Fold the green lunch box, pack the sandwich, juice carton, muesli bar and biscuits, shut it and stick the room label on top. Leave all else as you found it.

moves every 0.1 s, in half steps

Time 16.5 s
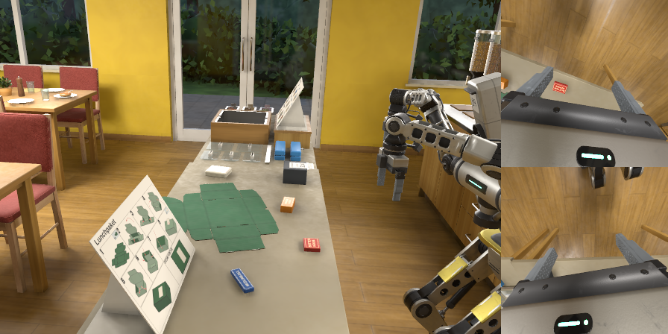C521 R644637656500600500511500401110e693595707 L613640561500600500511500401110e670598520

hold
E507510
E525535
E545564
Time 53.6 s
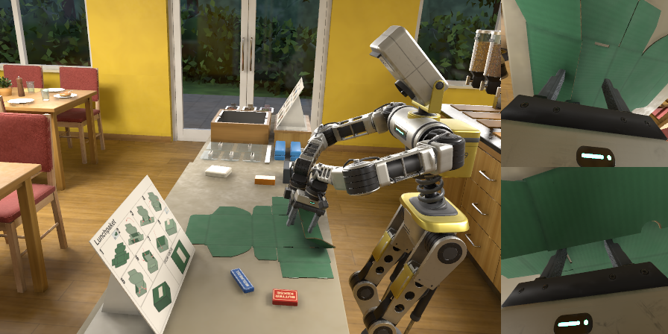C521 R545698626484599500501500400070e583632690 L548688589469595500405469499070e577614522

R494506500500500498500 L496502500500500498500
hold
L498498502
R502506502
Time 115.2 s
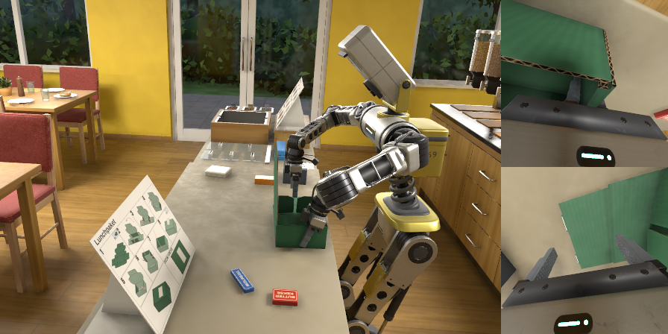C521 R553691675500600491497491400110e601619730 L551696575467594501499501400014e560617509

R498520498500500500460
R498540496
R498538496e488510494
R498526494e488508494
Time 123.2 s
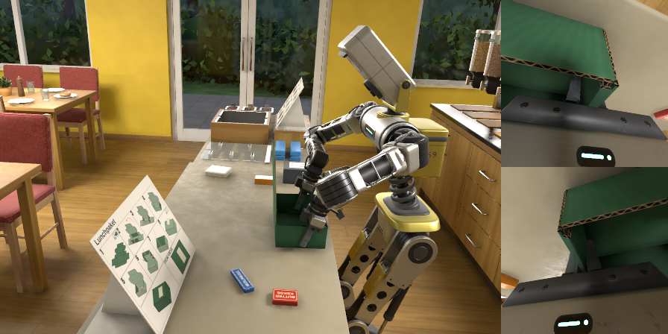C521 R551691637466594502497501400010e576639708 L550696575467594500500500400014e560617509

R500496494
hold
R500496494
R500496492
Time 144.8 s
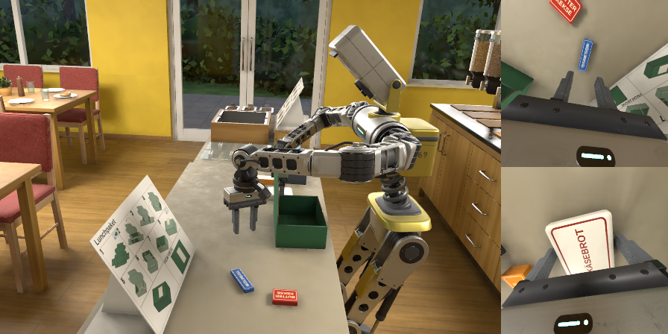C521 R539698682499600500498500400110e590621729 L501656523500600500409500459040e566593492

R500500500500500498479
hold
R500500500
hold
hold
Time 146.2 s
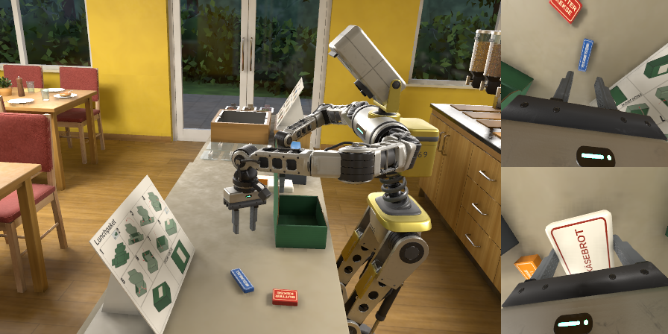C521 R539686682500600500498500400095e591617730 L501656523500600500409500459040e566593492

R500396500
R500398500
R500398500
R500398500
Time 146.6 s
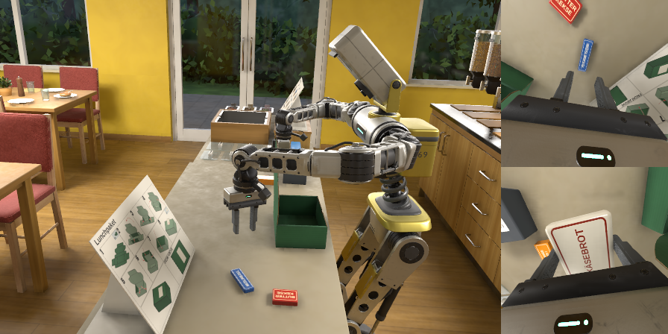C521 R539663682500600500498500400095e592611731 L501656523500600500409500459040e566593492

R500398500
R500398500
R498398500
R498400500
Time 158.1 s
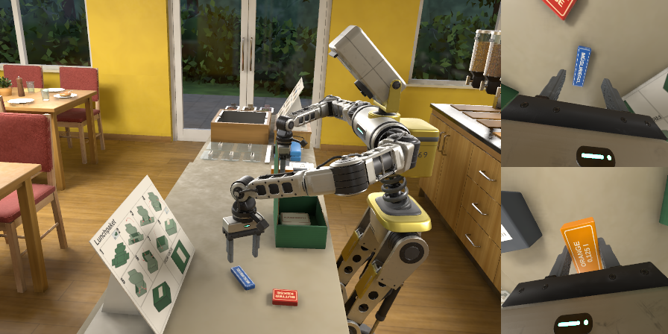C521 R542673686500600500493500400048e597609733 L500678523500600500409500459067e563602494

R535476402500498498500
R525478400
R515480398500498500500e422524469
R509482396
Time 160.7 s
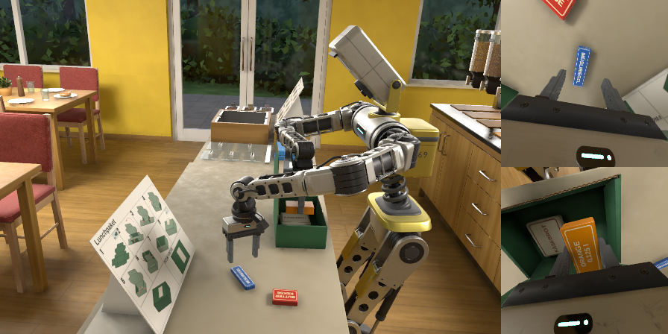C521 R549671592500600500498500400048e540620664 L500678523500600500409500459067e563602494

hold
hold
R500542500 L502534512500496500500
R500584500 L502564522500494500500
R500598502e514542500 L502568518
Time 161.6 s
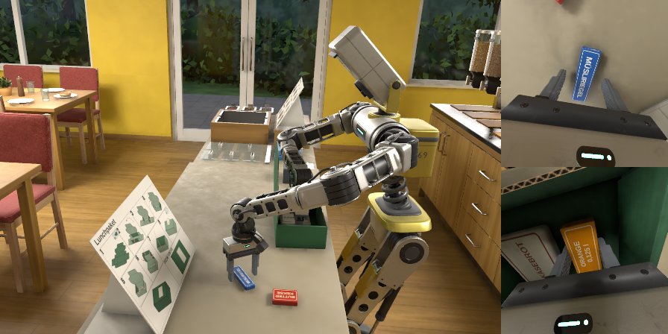C521 R549696592500600500498500400048e544631663 L501697526500600500410500456067e559611499

hold
hold
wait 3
L498498500
hold
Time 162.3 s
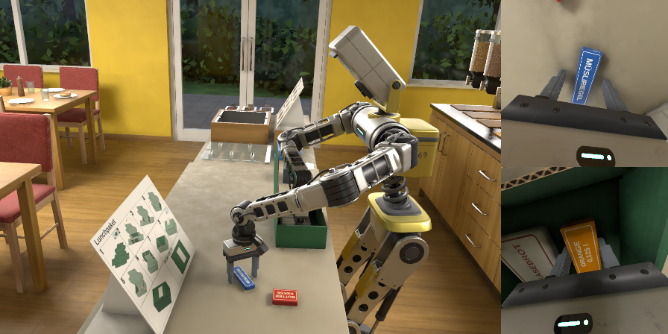C521 R549697592500600500498500400048e544632663 L500698526500600500410500456067e559611499

hold
hold
L500500500500500500460
L500500500500500500460
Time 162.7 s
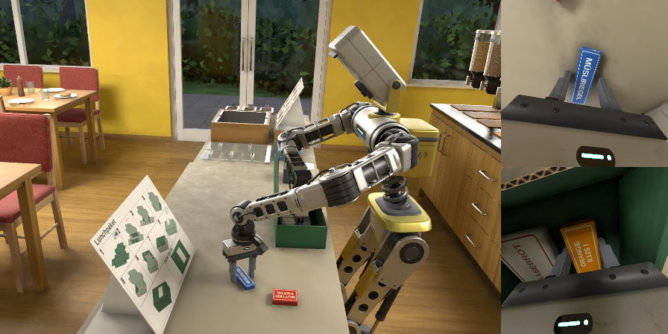C521 R549697592500600500498500400048e544632663 L500698526500600500410500456034e559611499

L500500500500500500477
hold
hold
L502500500500500500494
hold
L500500500
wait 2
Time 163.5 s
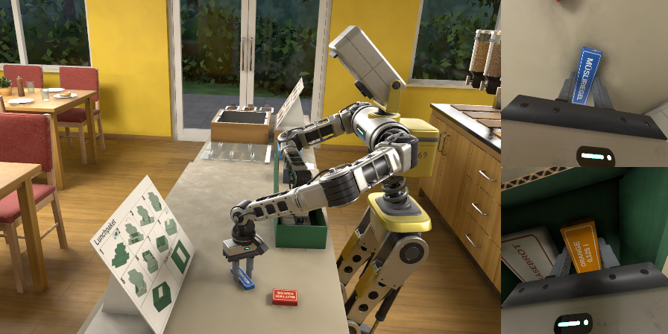C521 R549697592500600500498500400048e544632663 L500698526500600500410500456031e559611499

hold
R500502500500500500512 L502458500
R500494500 L508416502500498500500e516452478
R500458504 L528408504500492500500
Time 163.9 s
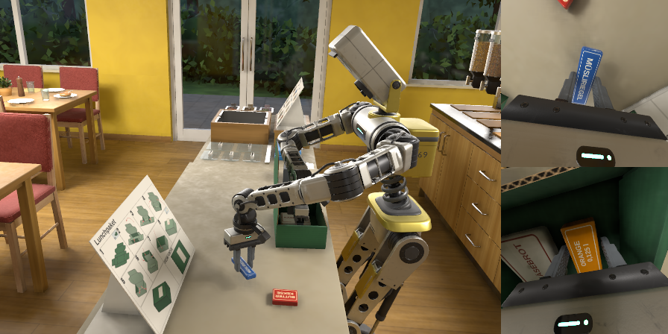C521 R549696592500600500498500400060e544631663 L502687527499600500411499455031e561606496

R500422512 L550424508500484500500
R500424538 L568434511500478500500
R501444568 L580438513500474498500
R503460588 L584442515500472498500
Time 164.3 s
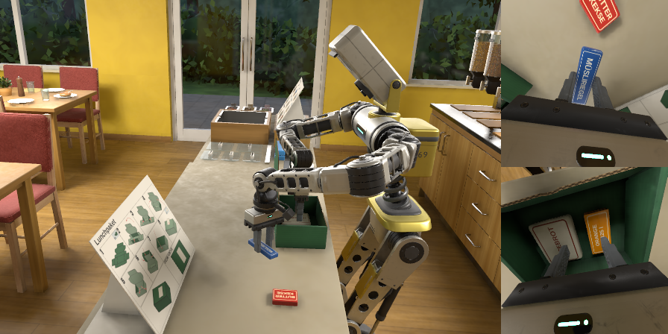C521 R549681603500600500498500400060e543625672 L517672529499600500420499440031e571599487

R503468598e517470596 L584442513500472498500
R503470600502498500500e525468600 L584442513502472498500
R505468602e535466600 L584444515502472498500
R505468602 L576444525500474498500
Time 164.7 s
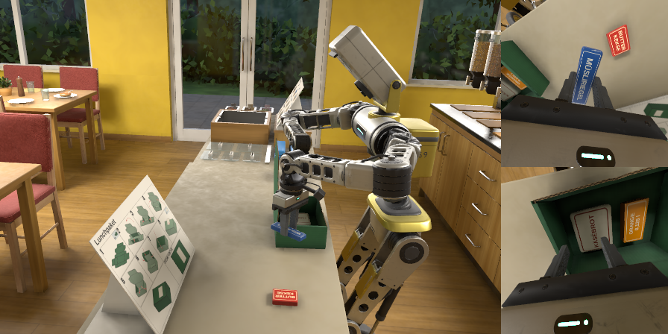C521 R550675622500600500499500400060e548618694 L533661532499600500432500426031e584597481

R503470602 L566446535500474498500
R503470602 L548448550500472498500e492476506
R503470600 L533450566500472498500e464466520
R499466594500498500500 L519452582500472500500e442460533
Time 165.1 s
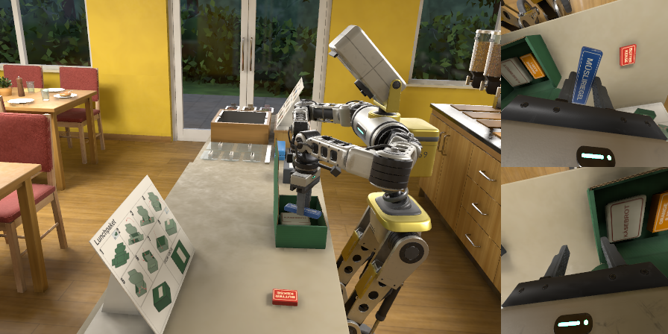C521 R551668645500600500499500400060e564611716 L544649542500600500449500414031e583592481

R493460582 L511454590500472500500
R481450560 L509454592500474498500
R470440536 L507454590502474498500
R456430510 L507454590502472500500
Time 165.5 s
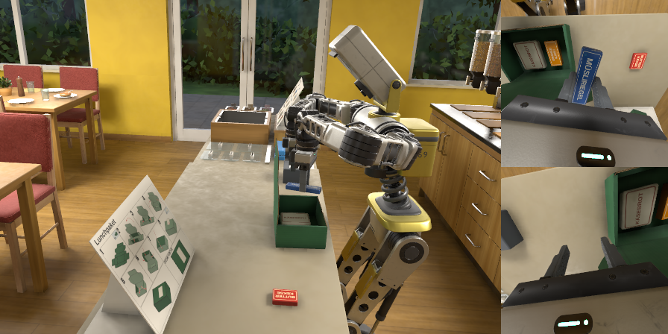C521 R546655658499600500500500400060e576605725 L547638565500600500470500405031e568582493

R448428494 L507454592502472500500e449444574
R454456488502498498500 L507454592502472500500e455446582
R468498490 L507456590502474500500e463454580
R482550494500500500500 L507472580502476500500
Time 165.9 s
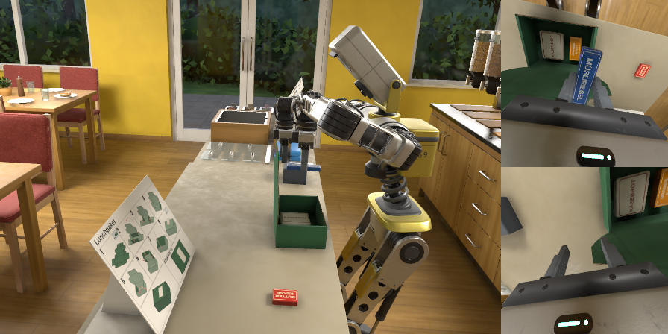C521 R537649656500600500501500400060e569602721 L549628585500600500490500400031e557571511

R494582498 L505494566500480500500
R500560502 L504536542500488500500
L502574518
L500596502
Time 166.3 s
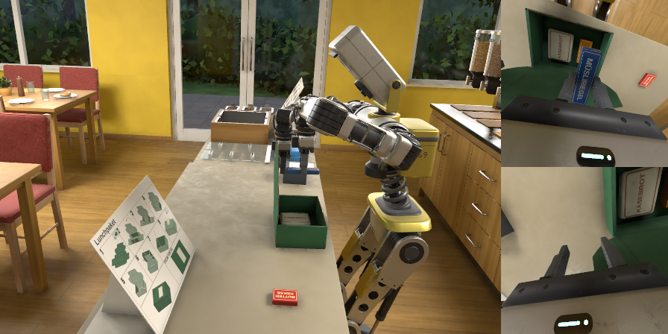C521 R537659656501600500500500400060e569607721 L549636592500600499498499400031e552571521

R500500498 L500602500e478538510
L500602500
L500602500
L500602500
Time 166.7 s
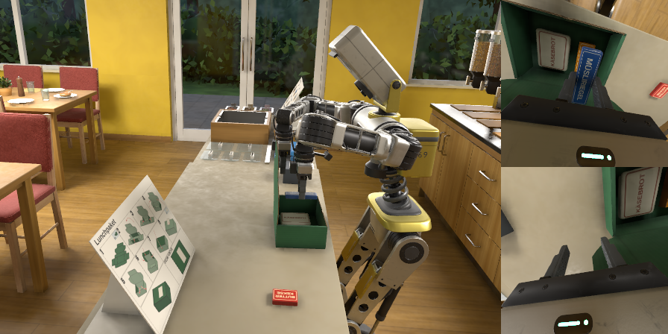C521 R537659656500600500500500400060e569607721 L549662592500600500498500400031e546581524

L500594498
L500556500
L500518500
hold
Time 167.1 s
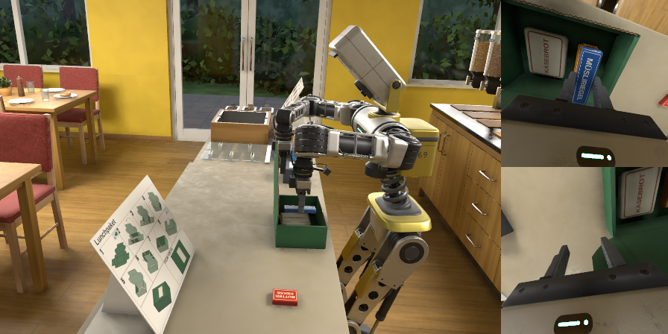C521 R537659656500600500500500400060e569607721 L549672592500600500498500400031e544589526

hold
L500530500
L500562500e490530516
L500570502
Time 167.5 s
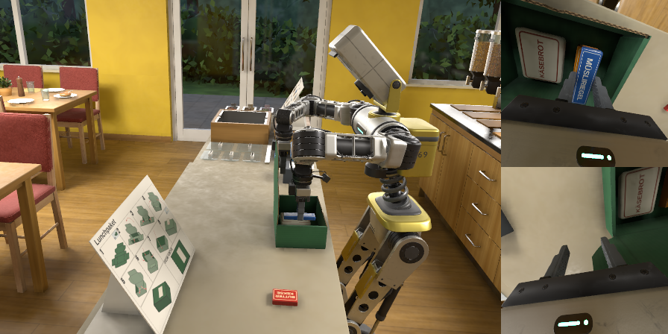C521 R537659656500600500500500400060e569606721 L549681592500600500498500400031e543593527

L498560502
L500548500
L500534500
L500518500
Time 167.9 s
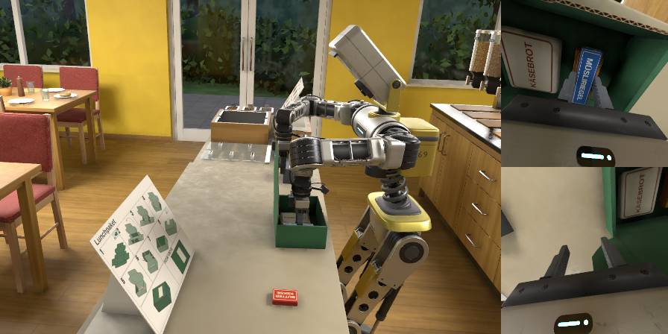C521 R537659656500600500500500400060e569606721 L549690592500600500498500400031e541600530

hold
hold
L500500500500500500512
hold
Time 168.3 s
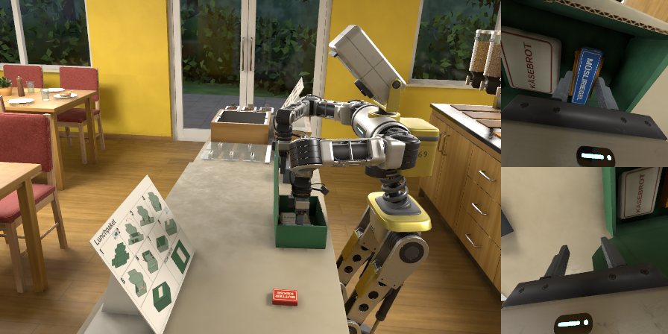C521 R537659656500600500500500400060e569606721 L549690592500600500497500400043e541600530

hold
hold
L500478498
L500438496
L500424478
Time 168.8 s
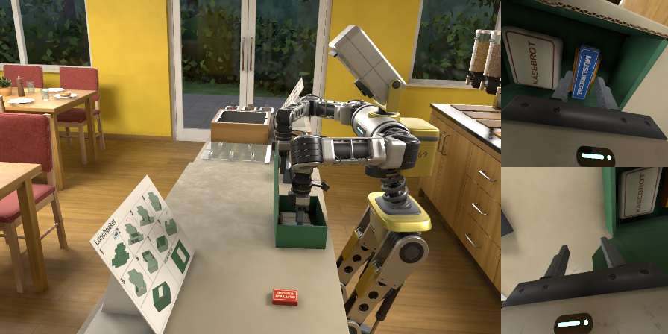C521 R537659656500600500500500400060e569606721 L549687592500600500498500400043e542596528

L500442450e527454442
L501466426e537468422
L499482408500502500500e549482410
L499490400e561488403
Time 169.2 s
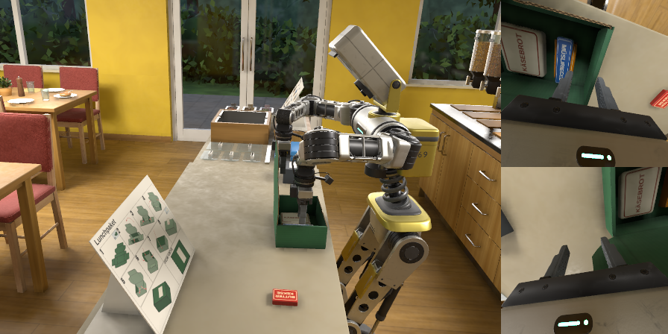C521 R537659656500600500500500400060e569606721 L549675577499600500497500400043e550589512

L501492398500502500500e573494405
L499492400e581504411
L493492400498502500500e589522413
L485492400498502498500e591530425
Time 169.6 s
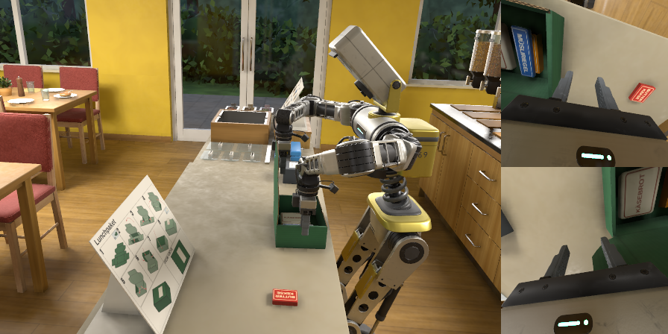C521 R537659656500600500500500400060e569606721 L549673558499600501496501400043e568590491

L477492402500502498500e591534439
Re500498500 L471492404498502500500
L467494404498502500500
L463492406
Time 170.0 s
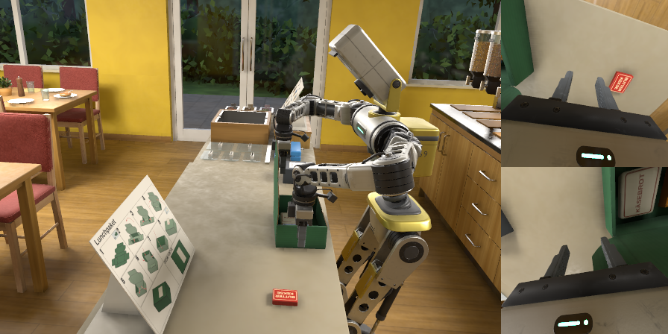C521 R537659656500600500500500400060e569606721 L542671533500600501494501400043e586595480

L463494406498502500500
L461492406
L463492404500502500500
L469508418
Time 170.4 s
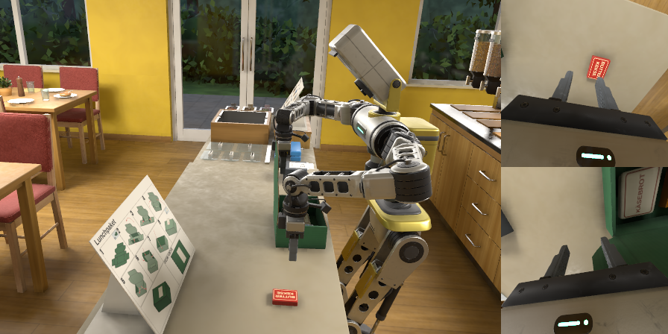C521 R537659656500600500500500400060e569606721 L534670512500600501493501400043e595597477

L479536442498502500500
L486542468
L494522488
hold
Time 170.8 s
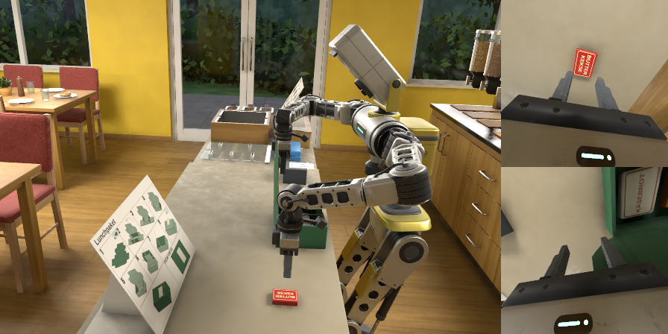C521 R537659656500600500500500400060e569606721 L531676504501600500492500400043e594599477

hold
hold
hold
L500538500500498502540
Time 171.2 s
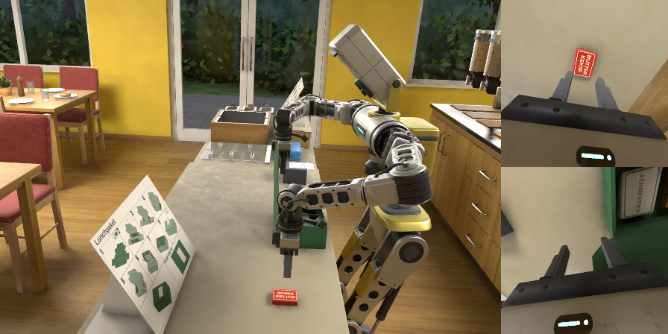C521 R537659656500600500500500400060e569606721 L531677504500600500492500400043e594599477

L500576500500498500540
R500500500 L500580498500498500535
L500564500
L500556500
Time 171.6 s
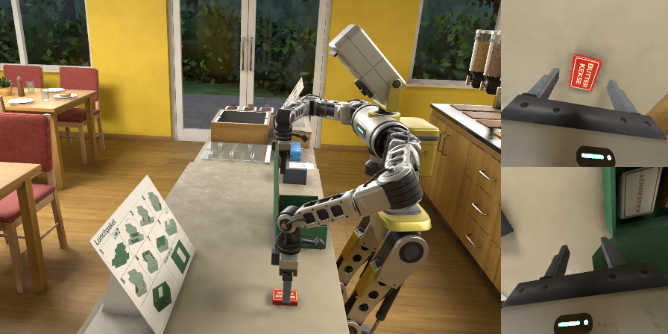C521 R537659656500600500500500400060e569606721 L531693504500600500493500400090e589602478

L500550500e486520506
L500530500e496516502
L500508500
hold
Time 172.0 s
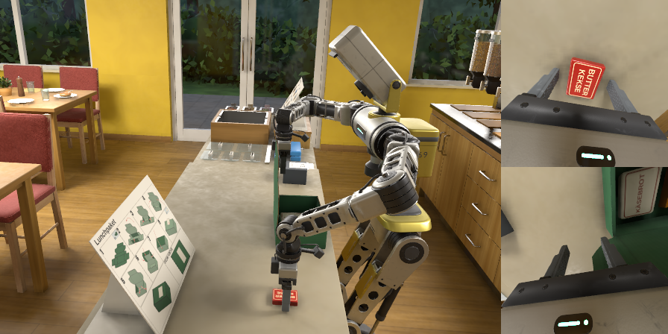C521 R537659656500600500500500400060e569607721 L531698504500600500493500400090e587605479

hold
L500502500500500500460
L500500500500500500460
L500500500500500500468
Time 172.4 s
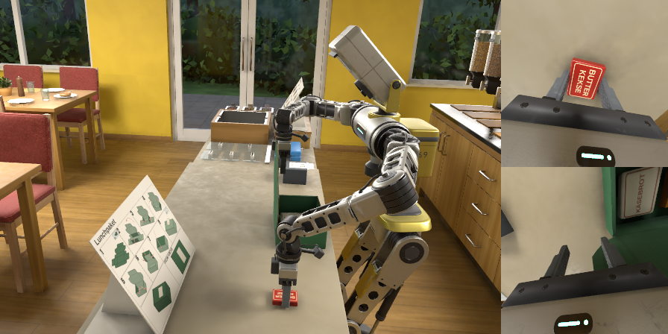C521 R537659656500600500500500400060e569607721 L531698504500600500493500400054e587605479

hold
hold
L500500500500500500494
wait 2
L500454500
L500410502
L506400510
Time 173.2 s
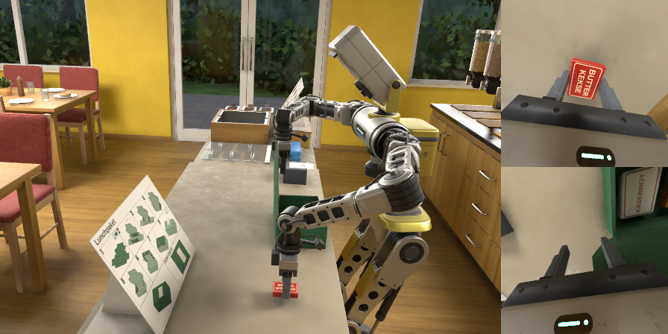C521 R537659656500600500500500400060e569607721 L531689504499600500493500400054e591603478

L512416524
L522442550
L533466576
L539480590
